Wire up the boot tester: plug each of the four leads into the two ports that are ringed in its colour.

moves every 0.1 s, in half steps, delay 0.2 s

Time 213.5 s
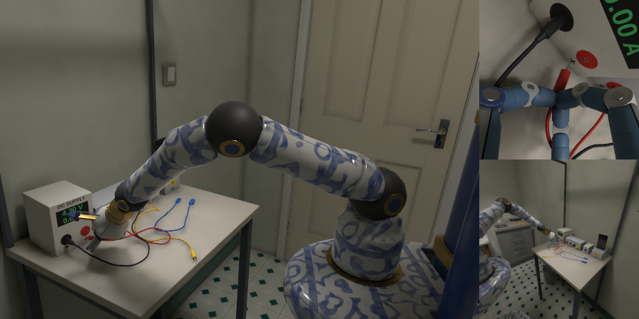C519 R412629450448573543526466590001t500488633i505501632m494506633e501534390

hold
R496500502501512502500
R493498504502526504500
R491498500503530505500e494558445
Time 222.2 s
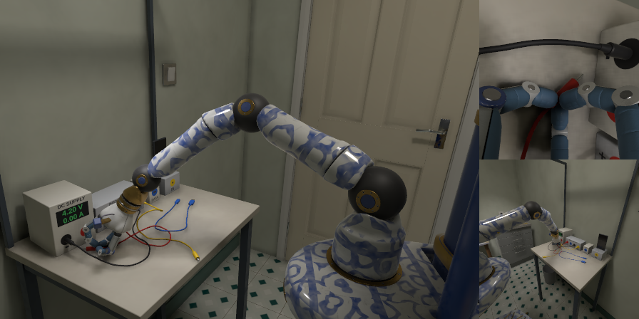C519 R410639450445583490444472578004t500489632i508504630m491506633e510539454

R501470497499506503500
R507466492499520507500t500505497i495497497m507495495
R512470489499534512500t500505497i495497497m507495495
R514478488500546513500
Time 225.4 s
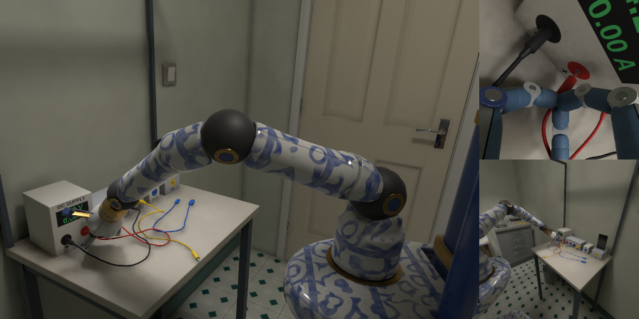C519 R408629453449574544529466590001t500490632i506503630m492506633e499538392

Rt500507496i495497497m509493493
Rt500508495i494497496m510493492
Rt500509494i492496494m512491490
R496500505t500513490i487493489m517489484
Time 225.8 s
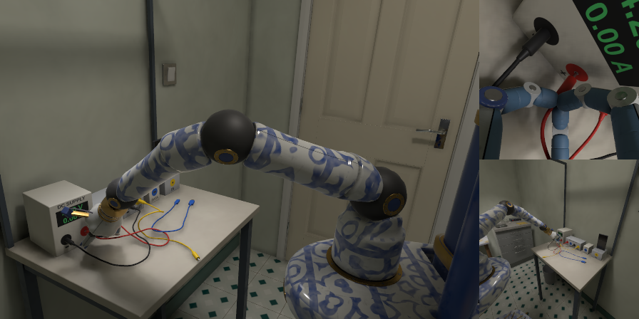C519 R407629453449574544529466590001t500490633i505503630m492506633e499538392

R491500509m517488484
R488502513t500514490
R486500512m518488483
R485500514
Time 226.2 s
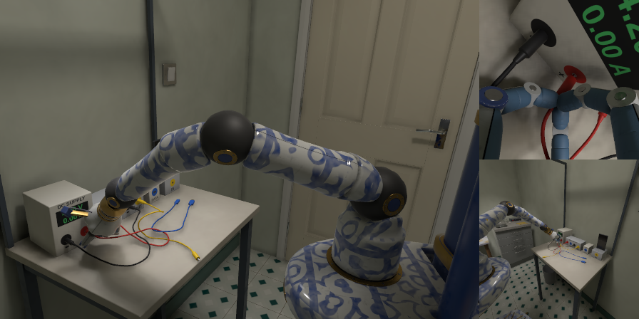C519 R406629454449574544529466590001t500491632i505503630m492506633e498539393

R485500514
hold
hold
R496500505
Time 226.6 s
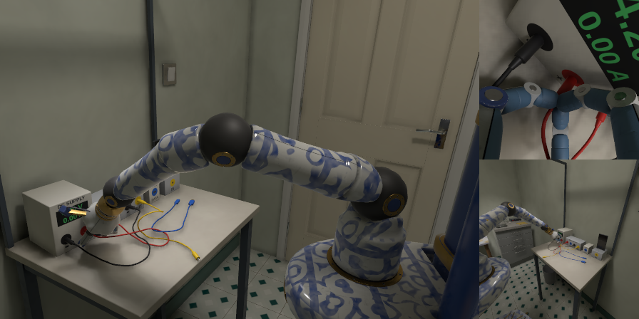C519 R405629455449574544529466590001t500491632i505503630m492506633e497540395

R502500499
R507500492
R511500490t500512491i488493490m516489485
R509498491t500510493i490494492m514489487
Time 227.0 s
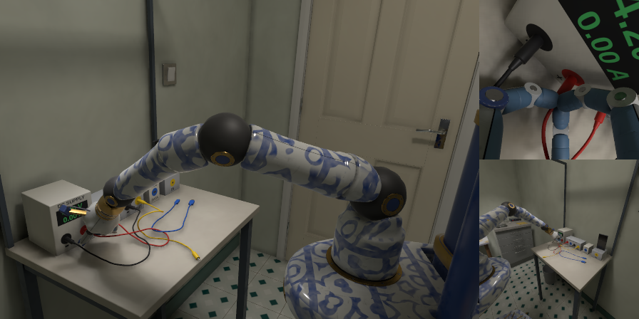C519 R405629456449573544529466590000t500491633i505503630m493507634e497540395

R506498495t500512491i488493490m515488485
Rt500513491i486492488m517487484
Rt500513490i485491487m517487483
Ri485492487
R506500495t500508493i491495491m511490487
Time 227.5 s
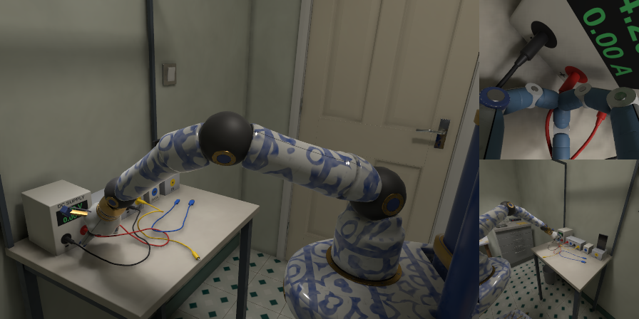C519 R406629455449573544529466589000t500492633i505503631m494507634e498539393

R508500494t500497498i502501498m500497495
R509498491t500490500i509505501m491502498
R511496490t500489501i510506502m489504500
R509492491m489504502
R508484494m492503501
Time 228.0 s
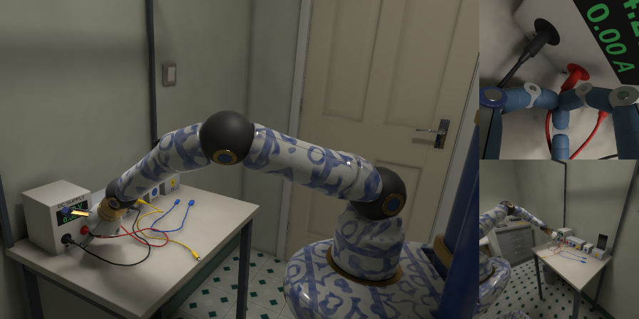C519 R407629454449573544529466590004t500489631i508504630m493506631e498538392

R511468495m496501501
R517452498500502500500m501500500e520460495
R531440516504510503500e526456489
R548440541505518504500t500501500e525464478
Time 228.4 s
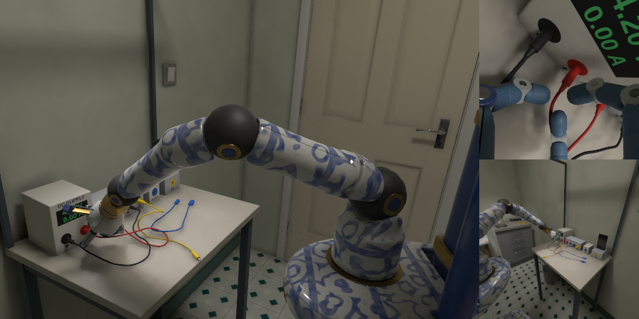C519 R409624452449573544529466590023t500481633i516509632m481510633e502532390

R559456564508532507500e515494463
R564474582511544508500e501528453
R564488591509552504500e487554457
R563494593505558502500e475566477
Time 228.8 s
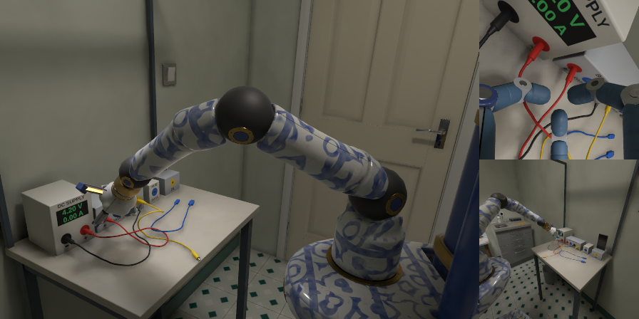C519 R420613462454569556546464581021t500482633i516509633m484510632e505530384

R561498593499558498500
R559502593492558497500
R557504594484556495500
R555506595478552496500
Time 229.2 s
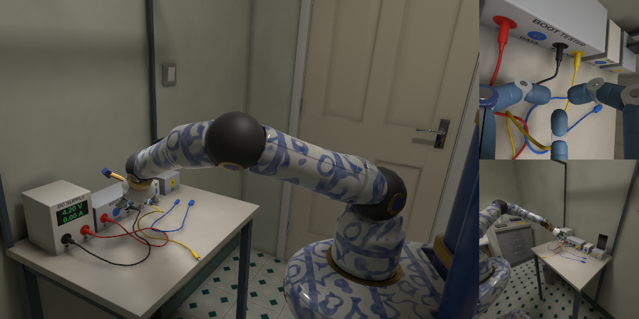C519 R435612482480568570575464556021t500482633i516509633m484510632e499540386

R555514595475546499500
R553522594476538501500
R541536585481526503500
R526548568487514502500
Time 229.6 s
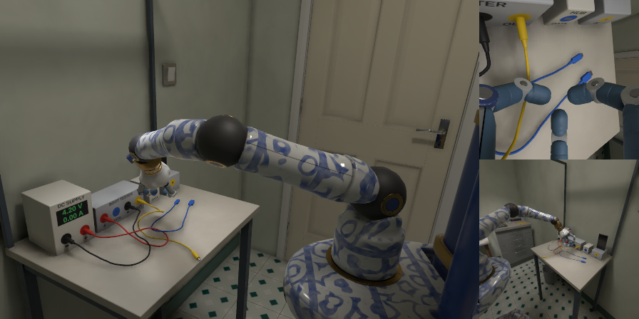C519 R448614502506579561590470530021t500482633i516509633m484510632e495543408

R512548546494506501500
R503542528498502501500
R499524512
hold
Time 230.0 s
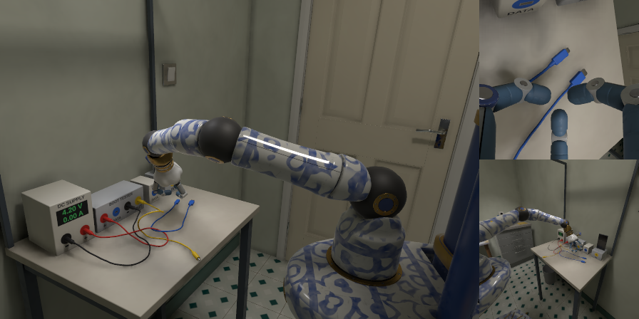C519 R453624515512584553593472523021t500482633i516509633m484510632e494550421

hold
R500498500
hold
hold
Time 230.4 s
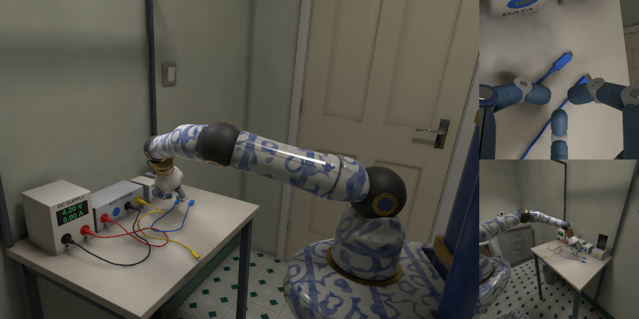C519 R453626516511584553593473523021t500482633i516509633m484510632e494550421

R497510517
R497524533
R496536540500502500500
R494538537
R497536526
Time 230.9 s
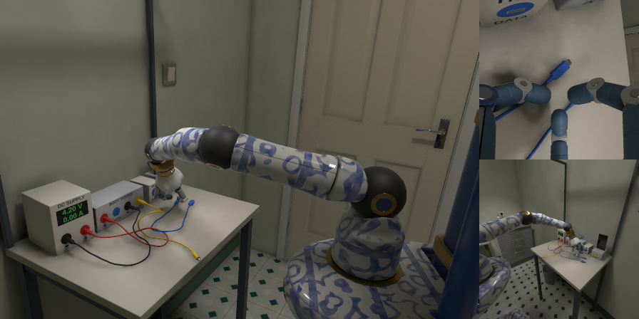C519 R452631522512584553593472522021t500482633i516509633m484510632e494556428

R500532513
R500522504
R498512501
R500508500t500499500m500499500
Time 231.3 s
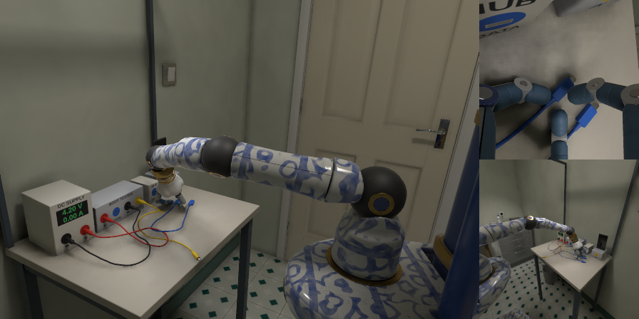C519 R451637525512584553594472522021t500482632i516509633m484510632e494562432

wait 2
R497506499t500504501i496498500m503497501
R497504499
R497504499t500504500i496498500m503497500
Rt500505500i496498500m504496500
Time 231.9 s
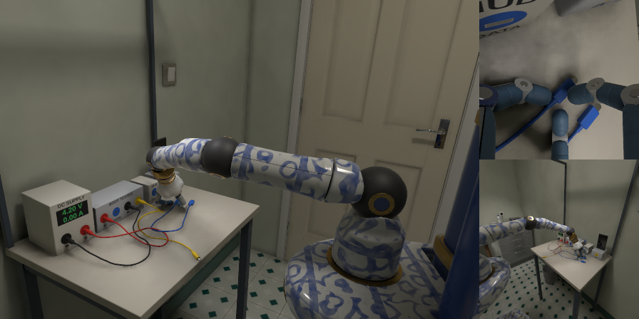C519 R451637525512584553594473522017t500484633i515508633m486510633e495562433

R500506500i496498500m504496500
Rt500504500i496498500
Rt500505500i496497500m504496500
Rt500505500i496497500m504496500
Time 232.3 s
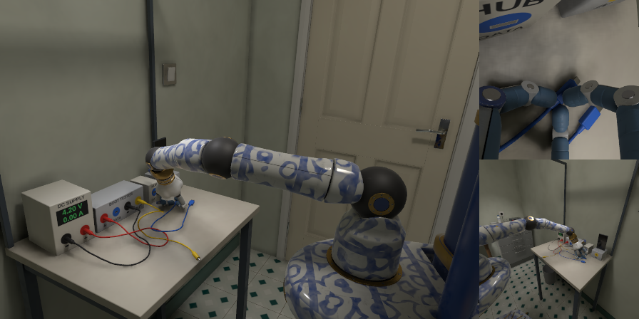C519 R451638525512584553594473522007t500489633i510506633m490507633e495562433

Rt500501499i498499499m501497498
Rt500503496i496498496m505495494
R501504502
R501498502i497498498m505495496
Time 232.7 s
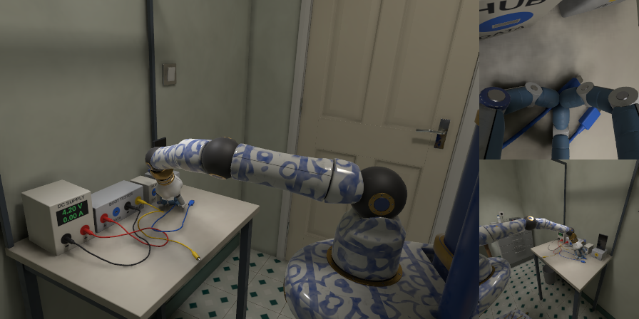C519 R451638525512584553594473522004t500491634i508504633m491507634e494562432

R501490502t500504497m505495496
R500480500t500505497i496498498m506494495
R499470498t500505496
R500468500m507494494
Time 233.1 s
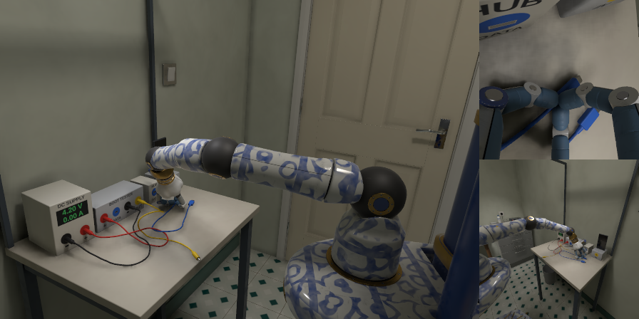C519 R451637525512584553594473522003t500491633i507504632m491507633e495561432

R500480500t500506496
R500492500
hold
hold
